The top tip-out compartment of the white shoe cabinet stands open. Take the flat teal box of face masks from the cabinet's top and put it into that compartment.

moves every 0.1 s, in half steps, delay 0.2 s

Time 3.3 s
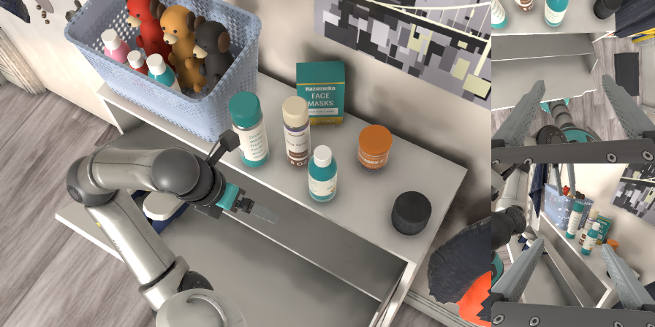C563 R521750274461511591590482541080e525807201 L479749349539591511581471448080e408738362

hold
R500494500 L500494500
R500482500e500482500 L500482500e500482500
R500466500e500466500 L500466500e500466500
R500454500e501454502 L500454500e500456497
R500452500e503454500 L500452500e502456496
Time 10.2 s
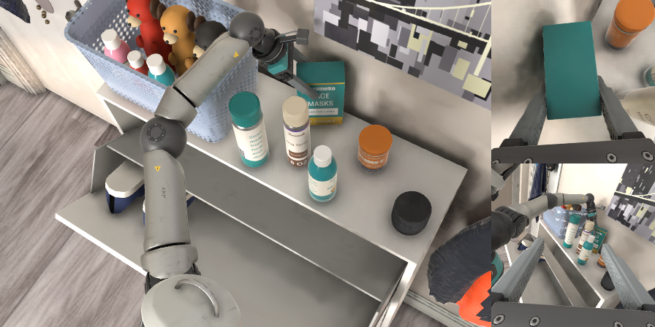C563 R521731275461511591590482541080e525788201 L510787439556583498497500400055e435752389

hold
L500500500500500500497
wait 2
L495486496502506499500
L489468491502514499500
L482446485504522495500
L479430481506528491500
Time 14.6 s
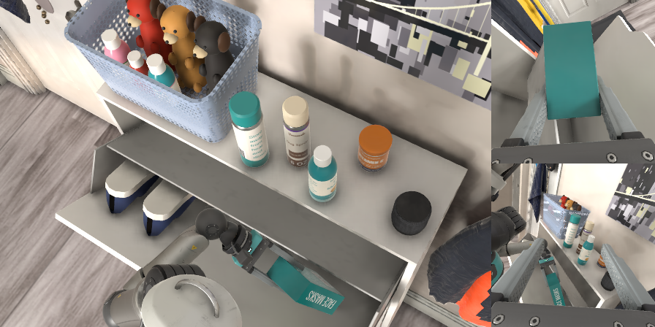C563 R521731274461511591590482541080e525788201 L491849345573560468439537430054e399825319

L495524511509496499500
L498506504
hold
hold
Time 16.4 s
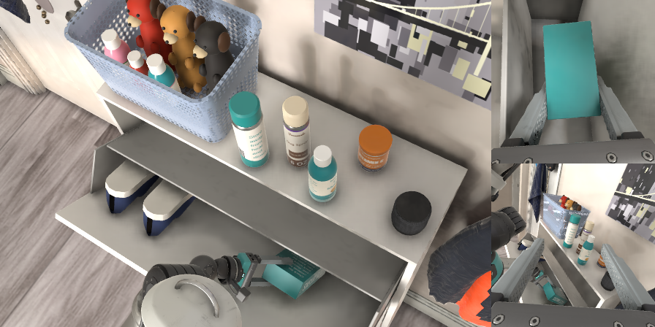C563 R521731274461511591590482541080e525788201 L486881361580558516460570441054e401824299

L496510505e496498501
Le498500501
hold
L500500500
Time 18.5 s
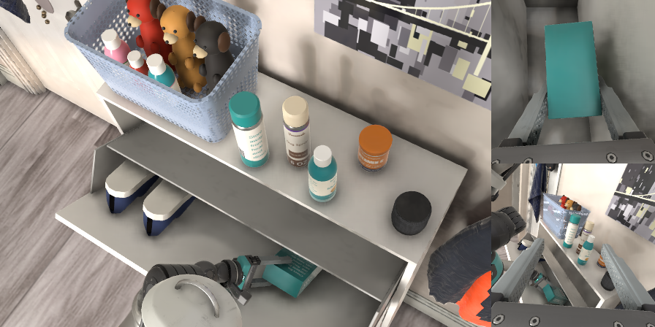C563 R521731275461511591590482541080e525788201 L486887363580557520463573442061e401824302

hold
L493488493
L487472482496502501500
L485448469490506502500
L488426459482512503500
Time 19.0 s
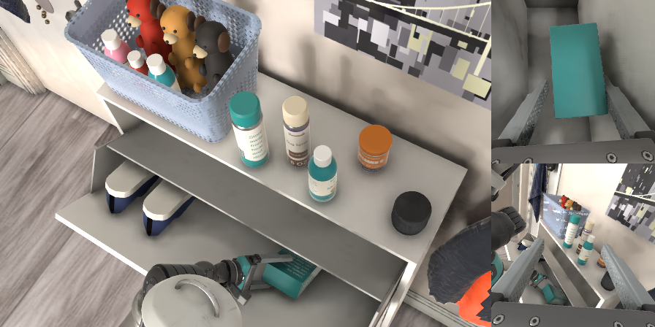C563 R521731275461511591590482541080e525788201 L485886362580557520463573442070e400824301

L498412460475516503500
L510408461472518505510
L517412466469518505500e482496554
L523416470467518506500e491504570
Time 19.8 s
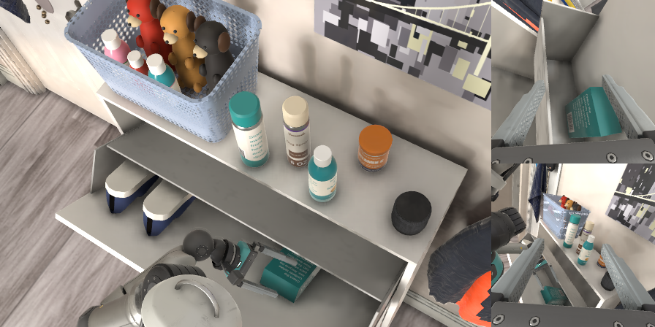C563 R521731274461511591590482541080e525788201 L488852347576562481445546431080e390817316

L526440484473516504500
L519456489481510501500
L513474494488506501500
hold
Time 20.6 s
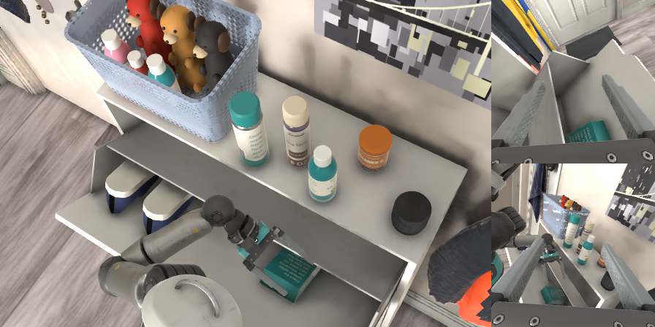C563 R521731275461511591590482541080e525788201 L496832342567557453431525432080e397819341

hold
hold
hold
hold
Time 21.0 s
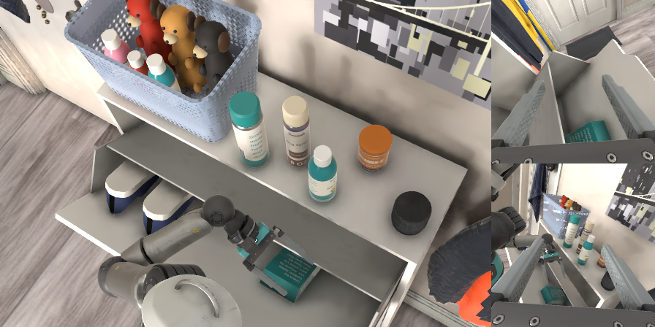C563 R521731275461511591590482541080e525788201 L496833342568557453432525431080e397819341

hold
hold
hold
hold
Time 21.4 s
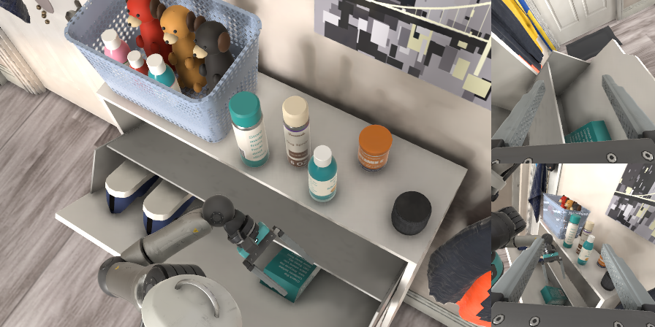C563 R521731275461511591590482541080e525788201 L496833342568557453432525431080e397819341

done
